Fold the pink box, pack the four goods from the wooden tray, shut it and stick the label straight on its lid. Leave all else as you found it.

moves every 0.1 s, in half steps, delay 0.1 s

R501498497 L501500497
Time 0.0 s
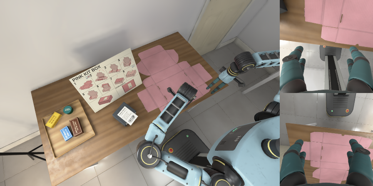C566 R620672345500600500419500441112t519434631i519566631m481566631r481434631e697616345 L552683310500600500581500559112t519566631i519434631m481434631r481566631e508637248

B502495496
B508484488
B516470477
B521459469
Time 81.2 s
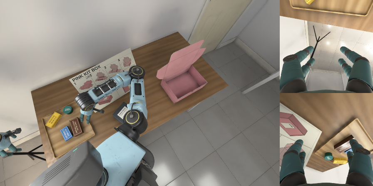C566 R422693307475597507474500403112t519434631i519566631m481566631r481434631e495656348 L333685261480597489564504423068t519543631i519458631m481459632r481543631e358645190

L578554656522442481500
L578554651521442479500
L569558633518448482500
L558562610517456485500
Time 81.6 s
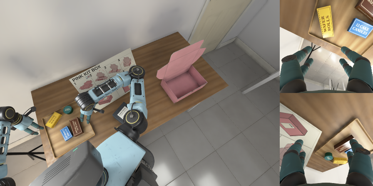C566 R422693307475597507474500403112t519434631i519566631m481566631r481434631e495656348 L346694287494600494586502449072t519544631i519456631m481456631r481544631e364649213

L537560571512472492500
L520554537
L509538514
L504522503504498498500
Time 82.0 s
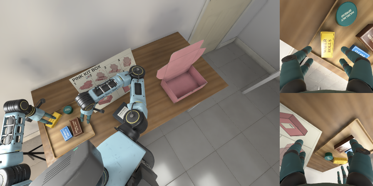C566 R422693307475597507474500403112t519434631i519566631m481566631r481434631e495656348 L352704299499600499593500463072t519544631i519456631m481456631r481544631e372654225

L500508500
hold
hold
L501500497
hold
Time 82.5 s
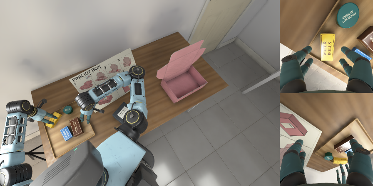C566 R422693307475597507474500403112t519434631i519566631m481566631r481434631e495656348 L352706299500600500593500464072t519544631i519456631m481456631r481544631e372655225

hold
hold
hold
R500498496 L499498494
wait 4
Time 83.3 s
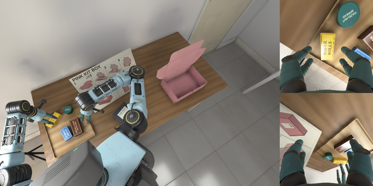C566 R422693307475597507474500403112t519434631i519566631m481566631r481434631e495656348 L352706299500600500593500464072t519544631i519456631m481456631r481544631e372655225

L503514496500502500500t500495500i500505500m500504500r500496500
L505530497
L507540497t500495500r500496500
L505542497501502502500t500496500i500505500m500504500r500495500e503514496
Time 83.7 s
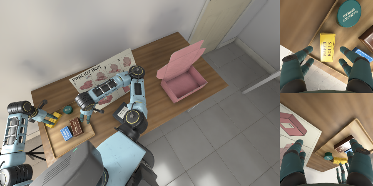C566 R422693307475597507474500403112t519434631i519566631m481566631r481434631e495656348 L352709299500600499593500463065t519540631i519459631m481458631r481542631e372656225

L503542496m500504500r500495500
L503540496t500497500i500504500m500504500
L503536496t500491499i500513498m500513498r500488498
L503528496t500497500i500504500m500503500r500496500
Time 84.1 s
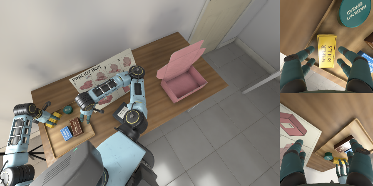C566 R422693307475597507474500403112t519434631i519566631m481566631r481434631e495656348 L353716299499600500593500463057t519537631i519463631m481462631r481537631e372659224

L501518497t500501500i500498500m500499500r500501500
hold
Lm500497500
Li500498500
